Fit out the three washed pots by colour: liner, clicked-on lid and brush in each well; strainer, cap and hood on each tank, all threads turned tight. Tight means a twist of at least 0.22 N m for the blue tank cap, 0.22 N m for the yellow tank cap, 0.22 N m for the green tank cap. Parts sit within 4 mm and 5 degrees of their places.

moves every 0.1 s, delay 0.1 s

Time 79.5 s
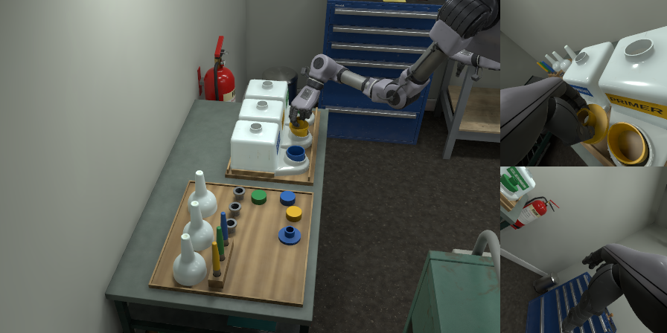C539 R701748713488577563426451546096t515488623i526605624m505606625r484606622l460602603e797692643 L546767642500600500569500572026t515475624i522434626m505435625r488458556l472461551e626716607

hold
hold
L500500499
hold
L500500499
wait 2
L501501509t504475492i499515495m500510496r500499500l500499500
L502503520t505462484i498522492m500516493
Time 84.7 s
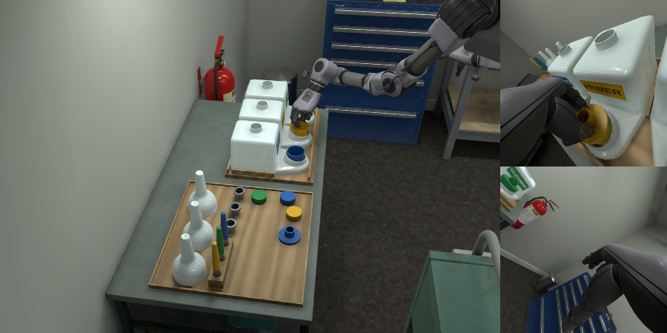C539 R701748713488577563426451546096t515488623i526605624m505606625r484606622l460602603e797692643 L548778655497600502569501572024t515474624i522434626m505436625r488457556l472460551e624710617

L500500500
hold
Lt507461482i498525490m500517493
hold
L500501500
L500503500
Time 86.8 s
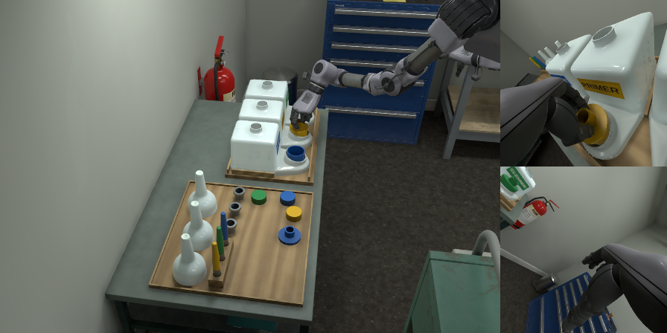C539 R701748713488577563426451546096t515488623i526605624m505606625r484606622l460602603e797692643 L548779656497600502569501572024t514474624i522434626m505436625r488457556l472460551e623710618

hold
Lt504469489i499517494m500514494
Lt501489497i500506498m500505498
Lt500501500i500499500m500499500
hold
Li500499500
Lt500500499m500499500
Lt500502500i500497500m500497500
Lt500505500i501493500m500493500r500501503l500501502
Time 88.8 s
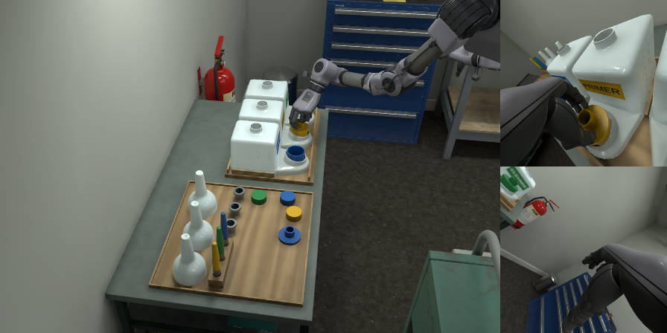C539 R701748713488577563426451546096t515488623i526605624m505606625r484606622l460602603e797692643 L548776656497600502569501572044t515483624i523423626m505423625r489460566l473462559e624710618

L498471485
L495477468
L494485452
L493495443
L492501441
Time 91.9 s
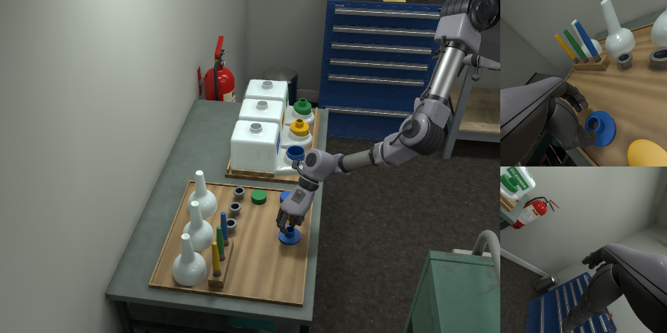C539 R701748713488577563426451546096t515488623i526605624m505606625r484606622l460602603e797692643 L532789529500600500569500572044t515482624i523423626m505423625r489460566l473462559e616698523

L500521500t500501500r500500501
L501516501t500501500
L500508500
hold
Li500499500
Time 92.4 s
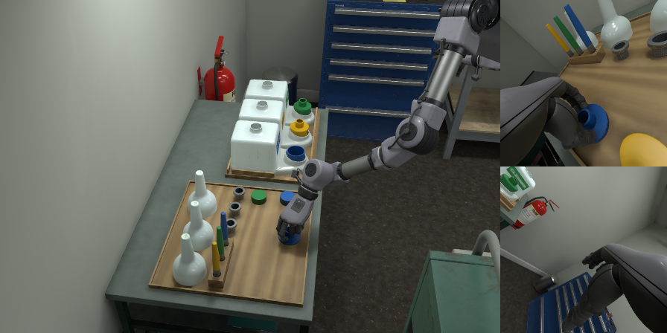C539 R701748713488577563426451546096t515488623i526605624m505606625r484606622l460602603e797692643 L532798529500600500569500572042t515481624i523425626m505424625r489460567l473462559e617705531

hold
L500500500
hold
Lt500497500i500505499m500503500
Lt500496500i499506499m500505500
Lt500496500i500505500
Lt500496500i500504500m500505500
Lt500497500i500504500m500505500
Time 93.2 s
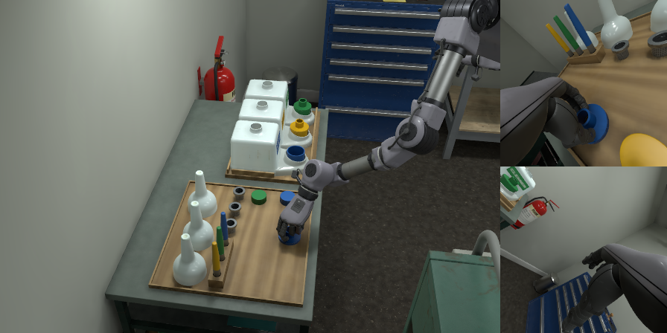C539 R701748713488577563426451545096t515488623i526605624m505606625r484606622l460602603e797692643 L532798529500600500569500572034t515478624i523430625m505429625r489460567l473462559e617705531

Lt500497500i500504500m500505500
Lt500496500i500501500m500505500
Lt500501500i500499500m500505500
Lt501496499i500502499m500501499r500500499
Lt501490498i500505499m500503498r500500497l500500498
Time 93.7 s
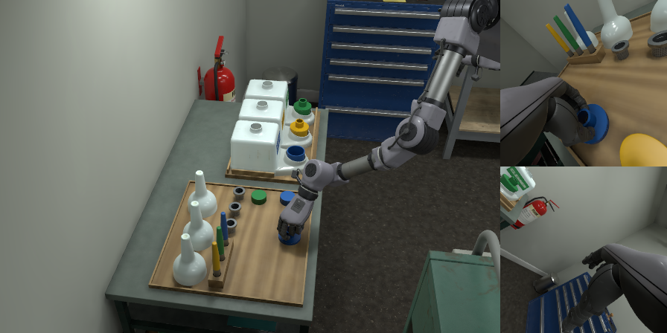C539 R701748713488577563426451545096t515488623i526605624m505606625r484606622l460602603e797692643 L532798529500600500569500572028t515477625i522432625m505434626r489460567l473462559e617705531

Lt501488498
Lt500490498r500500497l500500497
L500495500t500490498i500506499m500505498r500500497
L500485501r500500497l500500498
L500474507t501490498r500500497l500500498
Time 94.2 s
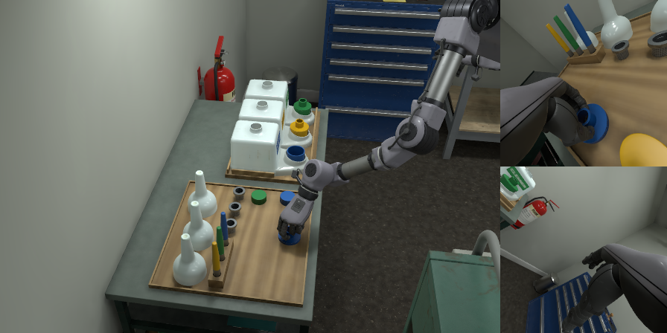C539 R701748713488577563426451545096t515488623i526605624m505606625r484606622l460602603e797692643 L532797529500600500569500572026t515475624i522433625m505434625r489460562l473462556e617705531

L502466518r500500497l500500498
L504464531500500499500t501489497m500506498l500499498
L505467540t502487497i499507498r500499497l500499498
L505472548m500507498l500499498
L506477551l500499498
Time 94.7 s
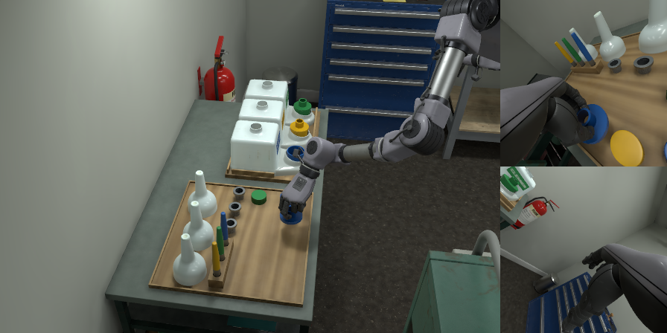C539 R701748713488577563426451546096t515488623i526605624m505606625r484606622l460602603e797692643 L534782540500600500569501572026t515475624i522433625m505434625r489460558l473461553e616697522

L506482553m500506498r500499499
L506485554
L506489554
L506491554
L506492555
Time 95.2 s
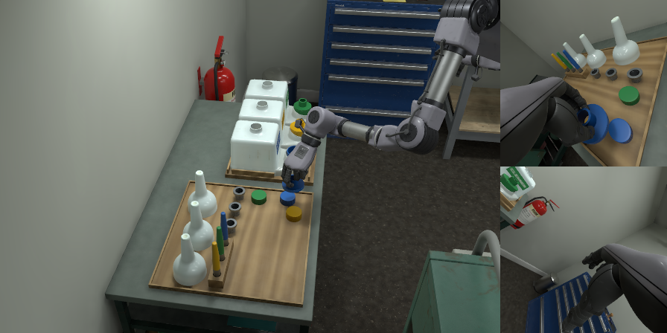C539 R701748713488577563426451545096t515488623i526605624m505606625r484606622l460602603e797692643 L536772566500600500569500573026t515475624i522433625m505435625r488458556l472460551e618708535

L506492555
L507493554
L506493552
L505494544
L504495533
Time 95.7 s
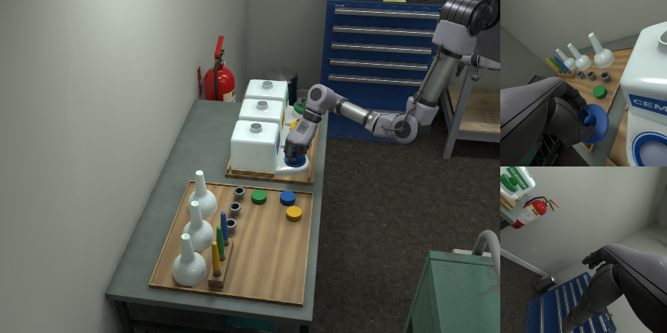C539 R701748713488577563426451546096t515488623i526605624m505606625r484606622l460602603e797692643 L540768594500600500569500573026t515475624i522433625m505435625r488458556l472460551e622719562

L503497520
L501499509
hold
hold
hold
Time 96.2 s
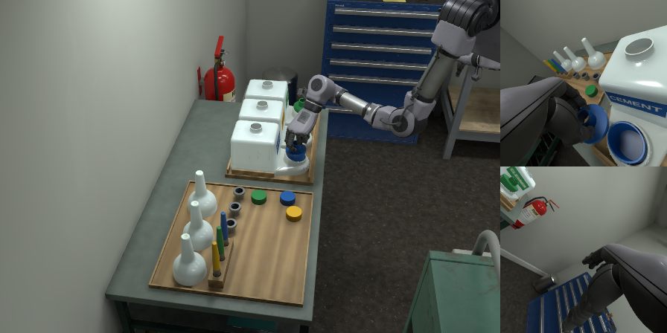C539 R701748713488577563426451546096t515488623i526605624m505606625r484606622l460602603e797692643 L541767604500600500569500572026t515475624i522433625m505435625r488458556l472460551e623721572

Lt500487497r500499500l500499500
hold
L500500499
hold
hold
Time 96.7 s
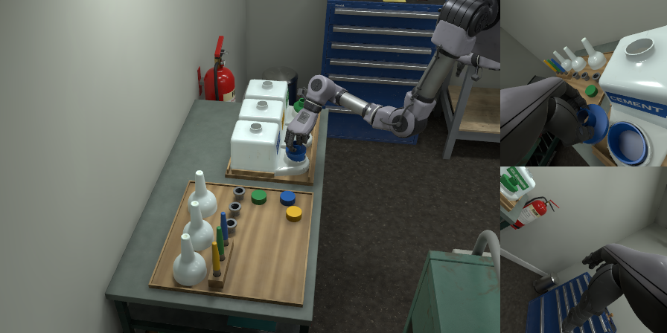C539 R701748713488577563426451546096t515488623i526605624m505606625r484606622l460602603e797692643 L541767603500600500569500572026t514475624i522433625m505435625r488457556l472460551e623721572

hold
L501501509t502483495i499509497m500508497
L502503520501501501500t504470489i499515495m500514494r500500501l500501501
L503507531t505462484i498520493m500518492
L505512533502500502500r500500499l500500499
L503515525t505462484i498521493m500519492r500500499
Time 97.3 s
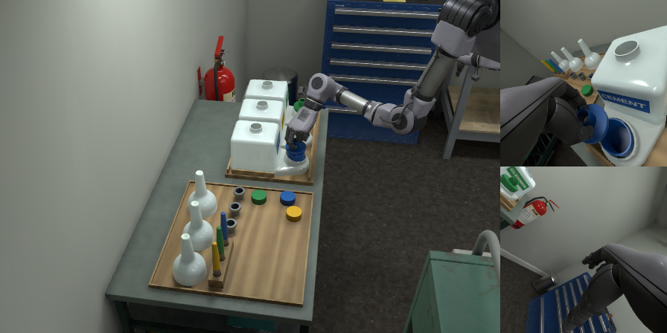C539 R701748713488577563426451545096t515488623i526605624m505606625r484606622l460602603e797692643 L541768610499600501569500572024t514474624i522434625m505435625r488457557l472460552e624721578

L502515512
L500514503
L500512501
L500511500
L500509500
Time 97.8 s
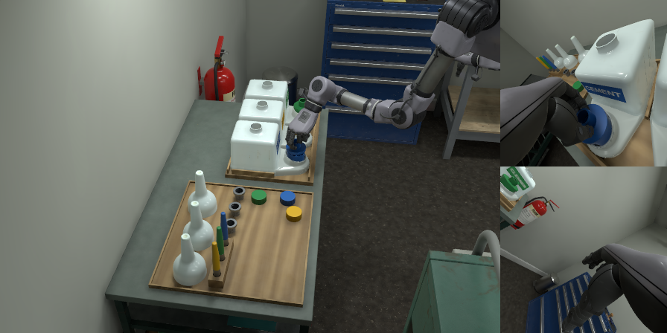C539 R701748713488577563426451546096t515488623i526605624m505606625r484606622l460602603e797692643 L542775617498600502569500572024t514474624i522434625m505436625r488457556l472460550e626721585

L500506500
hold
hold
hold
L500502500
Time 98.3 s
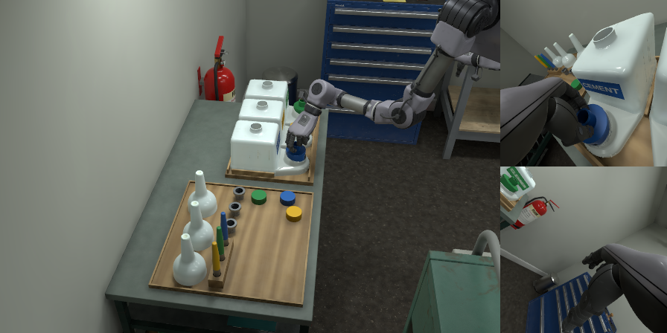C539 R701748713488577563426451546096t515488623i526605624m505606625r484606622l460602603e797692643 L542778617498600502569500572024t514474624i522434625m505436625r488457556l472460550e626721585

L500504500
L502507500
L504510500
L506514500t507461483m500518492
L507517501
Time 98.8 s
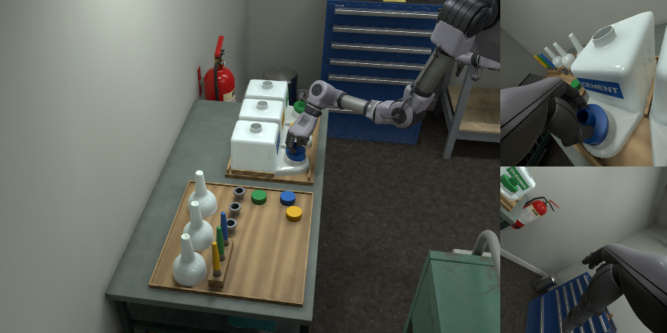C539 R701748713487577563426451545096t515488623i526605624m505606625r484606622l460602603e797692643 L542779617497600502569501572024t513474624i522434625m505436625r488457556l472460550e626721586

L507516501
hold
L506513500
L504509499
L503506499
L502502499
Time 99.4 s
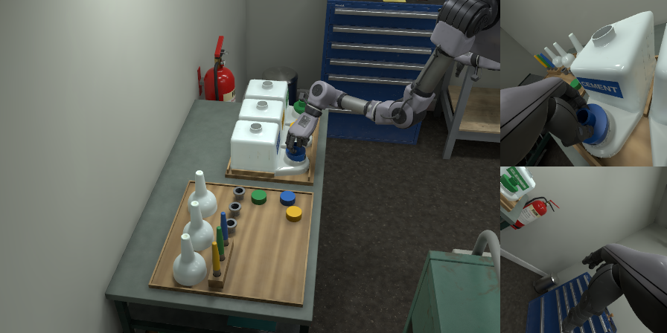C539 R701748713487577563426451546096t515488623i526605624m505606625r484606622l460602603e797692643 L542779617497600502569501572024t514474624i522434625m505436625r488457556l472460550e626721586

L500501499
L499500499
Lt505461483i498520493m500518491
hold
hold
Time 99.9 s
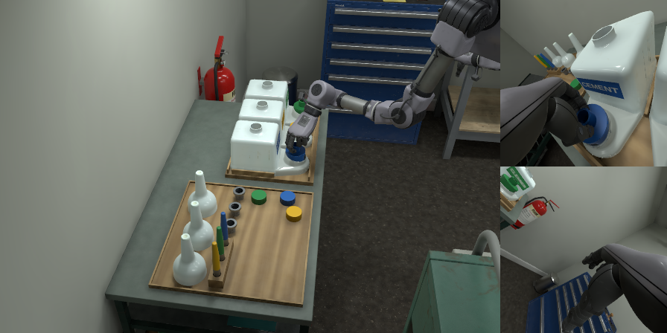C539 R701748713488577563426451546096t515488623i526605624m505606625r484606622l460602603e797692643 L542779617498600502569500572024t514474624i522434625m505436625r488457556l472460550e626721586

hold
Lt503479494i499510497m500510496
Lt501500500i500501500m500501500
Lt500501500i500499500m500499500
hold
Lt500499500i500499500m500499500
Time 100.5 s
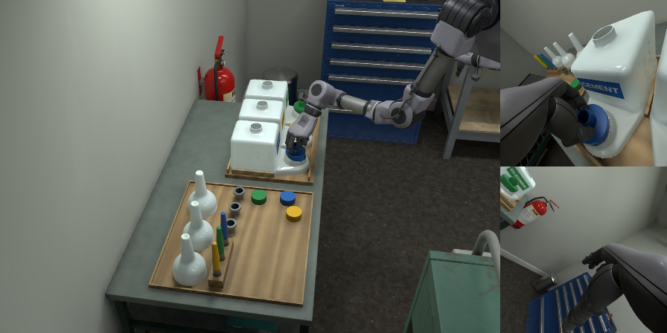C539 R701748713488577563426451545096t515488623i526605624m505606625r484606622l460602603e797692643 L542779617498600502569500572028t514477624i522433625m505434625r488457556l472460550e626721585

Lt500500499i500499500m500499500
Lt500504500i500495500m500495500
Lt501507500i501491500m500491500r500502505l500501504
Lt501506500i501493500r500503506l500501505
Lt501502500i500497500r500503507l500501505
Lr500501505l500501504
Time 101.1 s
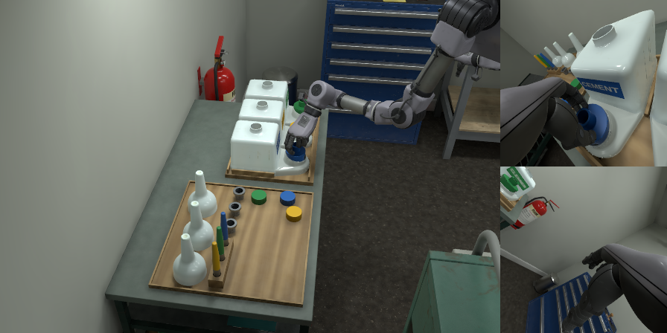C539 R701748713488577563426451546096t515488623i526605624m505606625r484606622l460602603e797692643 L542779617498600502569500572043t515483624i523424625m505425625r489460561l473461554e626721585

Lr500500504l500501504
Ll500501503
hold
hold
L500490500
L499478500
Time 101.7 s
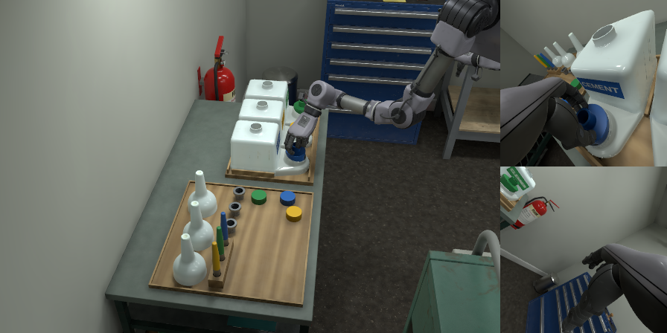C539 R701748713488577563426451546096t515488623i526605624m505606625r484606622l460602603e797692643 L542779617498600502569500572043t515482624i523425625m505425625r489460566l473462559e626721585

L495465497500503500500
L490456493499506500500
L479456487499508500500
L469462482499510499500
L461472479499511499500
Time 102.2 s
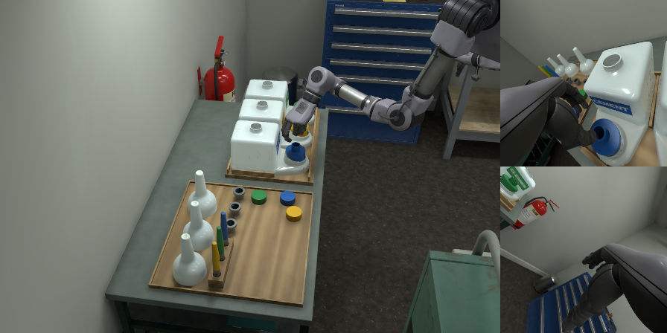C539 R701748713488577563426451545096t515488623i526605624m505606625r484606622l460602603e797692643 L538762614498600502574501567043t515482624i523425625m505425625r489460566l473462559e622720580

L459482479499510500500
L465491483500507500500
L474495487500504500500
L487498494
hold
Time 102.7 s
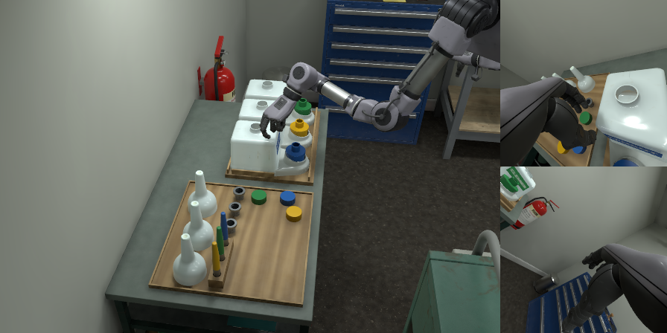C539 R701748713487577563426451545096t515488623i526605624m505606625r484606622l460602603e797692643 L520753605499600501583500556043t515482624i523425625m505425625r489460566l473462559e608714570

L500500500
hold
B500501501
B502508510
B505521525
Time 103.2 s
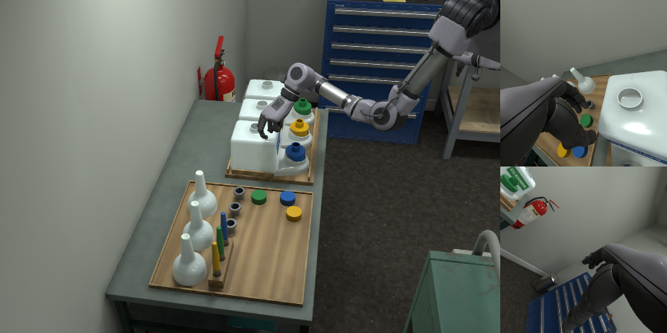C539 R701748713488577563426451545096t515488623i526605624m505606625r484606622l460602603e797692643 L519753604499600501583500555043t515482624i523425625m505425625r489460566l473462559e607714570

B509536543
B511548557
B512557567
B512560570
B511557567
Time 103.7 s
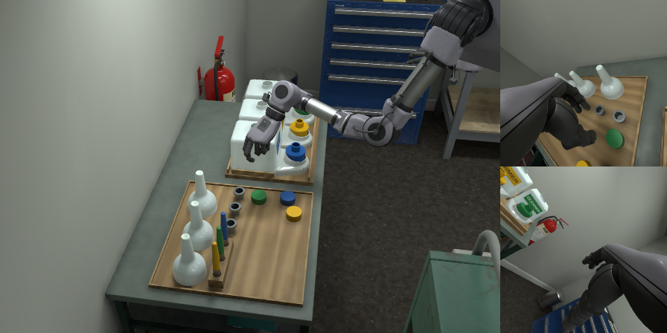C539 R667748703478577560420451533096t515488623i526605624m505606625r484606622l460602603e773692649 L504753567499600501573501568043t515482624i523425625m505425625r489460566l473462559e597714547

B510550560
B508538545
B506523528
B502509512
hold
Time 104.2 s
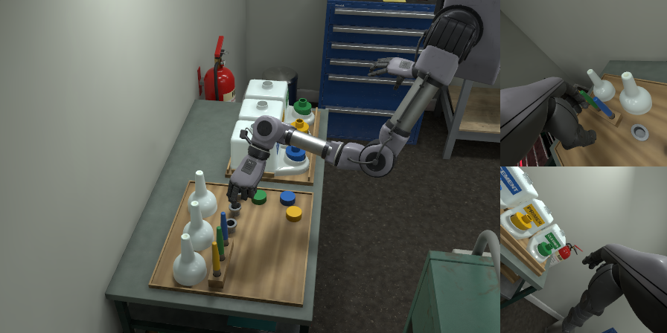C539 R630748683467577555415451518096t515488623i526605624m505606625r484606622l460602603e744692651 L494752519498600501560500580043t515482624i523425625m505425625r489460566l473462559e589714517

hold
hold
hold
hold
L495500494500502500500i500501500
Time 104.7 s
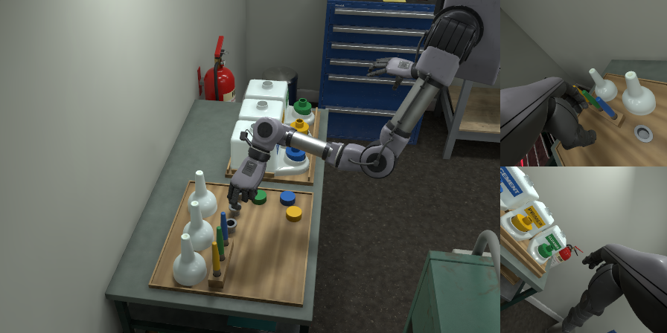C539 R630748683467577555415451517096t515488623i526605624m505606625r484606622l460602603e744692651 L495753519499600500559501581043t515482624i523425625m505425625r489460566l473462559e590714517

L488500486500504500500t500496500i500504500m500504500
L480499476500507500500t500495500
L474499470500510499500t500497500i500502500m500501500
L472499466499511499500t501486497i499507498m500506498r500499498l500500499
L473499468499511500500t500499500i500501500m500501500r500500501l500500501
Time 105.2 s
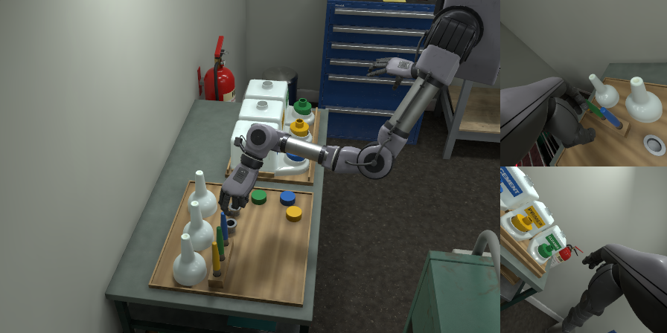C539 R630748683467577555415451517096t515488623i526605624m505606625r484606622l460602603e744692651 L488753510500600501567500575035t515478624i523428625m505428625r489460566l473462559e585710511

L479500475500508500500t500494499i500504499m500504499r500500499l500500499
L484500482500505500500t500506501i500497501m500498501r500500501l500500501
L492500491t500504501
hold
hold
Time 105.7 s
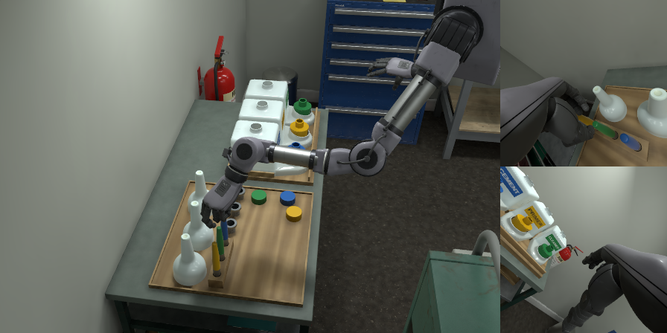C539 R629748683467577555415451517096t515488623i526605624m505606625r484606622l460602603e744692651 L478752499500600500575500566031t515475624i523430625m505430625r489460565l473462559e579704506

hold
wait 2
L500500501
L500500502
hold
hold
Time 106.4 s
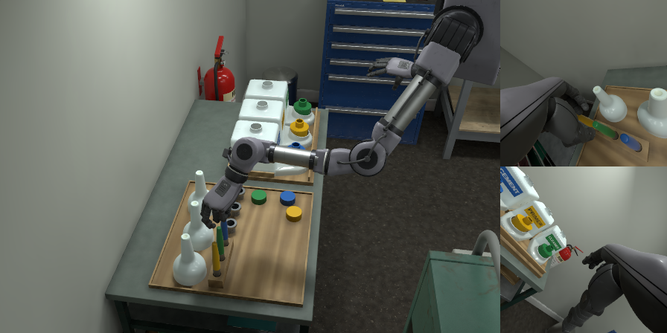C539 R630748683467577555415451517096t515488623i526605624m505606625r484606622l460602603e744692651 L478752499500600500575500566033t515477624i523429625m505429625r489460566l473462560e579704506

hold
L501510500t500497500i500502500m500503500
L501521500t500493499i500503500l500500499
L501532500t500498500i500501500m500501500l500501500
L499534500t500497500i500502500m500501500
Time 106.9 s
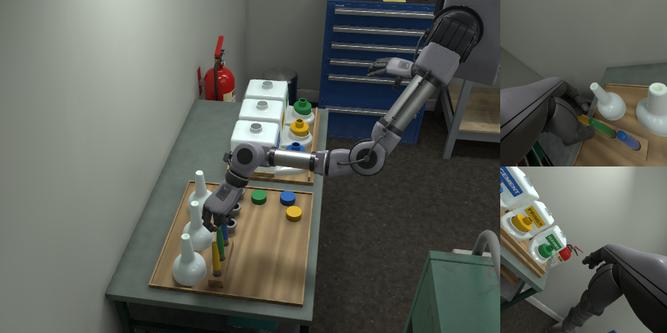C539 R630748683467577555415451517096t515488623i526605624m505606625r484606622l460602603e744692651 L479758499500600500575500566027t515473624i522431625m505432625r489460566l473462559e579705508

L499530500t500502500i500501500
L500521500i500501500
L500511500t500502500l500499500
L500504500i500499500
hold
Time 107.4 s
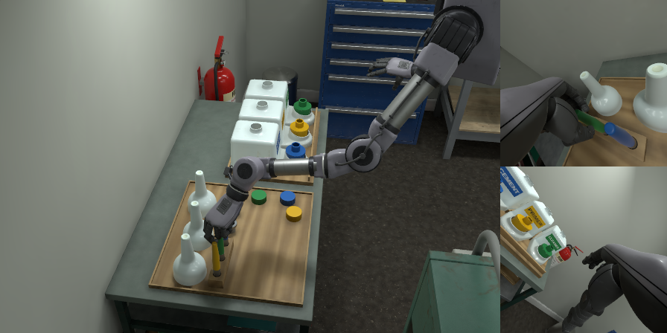C539 R630748683467577555415451517096t515488623i526605624m505606625r484606622l460602603e744692651 L478769499500600500575500566027t515475624i522432625m505432625r489460566l473463560e578706514

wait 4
L500499499
hold
hold
hold
Lt500499500i500502500m500501500
Lt500496500i500505500m500505500
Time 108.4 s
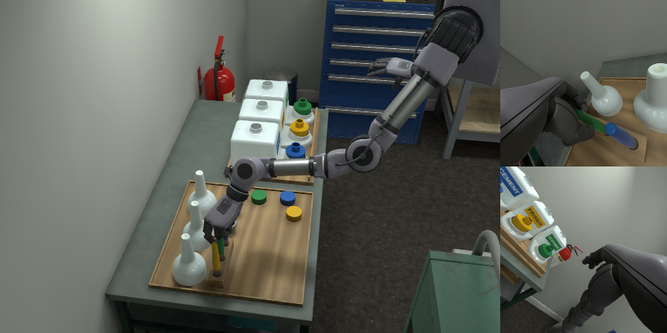C539 R630748683467577555415451517096t515488623i526605624m505606625r484606622l460602603e744692651 L478769499500600500575500566028t515475624i522431625m505432625r489460566l473462560e578706514

hold
Lt500496500i500505500m500505500
Lt500496500i500505500m500505500
Li500505500m500505500
Lt500497500i500505500m500505500
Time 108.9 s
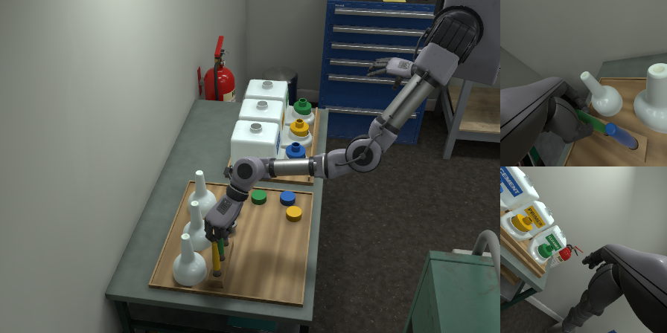C539 R630748683467577555415451517096t515488623i526605624m505606625r484606622l460602603e744692651 L478769499500600500575500566015t515469624i522439626m505439625r489460566l473462560e578706514

Lt500501500i500501500m500505500
Lm500505500
Lt500495499i500504499m500501499
Lt501488497i499506498m500502498r500500498l500500498
Lm500501498r500500497
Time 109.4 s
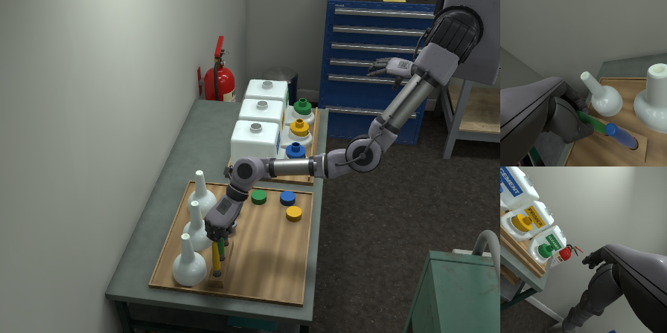C539 R630748683467577555415451517096t515488623i526605624m505606625r484606622l460602603e744692651 L478769499500600500575500566013t515470624i522441626m505444625r489460566l473462560e578706514

L500499500t501489497i500506498m500503498l500500497
L500491500t501489497i499507498m500504498r500500497
L500480500r500500497l500500498
L500466500t502488497l500500498
L502457500i499508497r500500497l500500498
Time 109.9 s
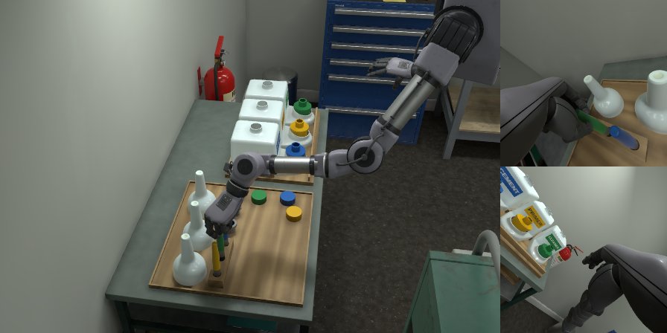C539 R630748683467577555415451517096t515488623i526605624m505606625r484606622l460602603e744692651 L478764499500600500575500566011t514468624i522441626m505443625r489460561l473462556e579706512

L507451501500500500500t502487496m500505498l500500498
L512449502500500501500t502486496i499509497r500499497l500499498
L516450502t502485495i499510497m500506498l500499498
L518450502499501500500r500499498l500499498
L518452502r500499499l500499498
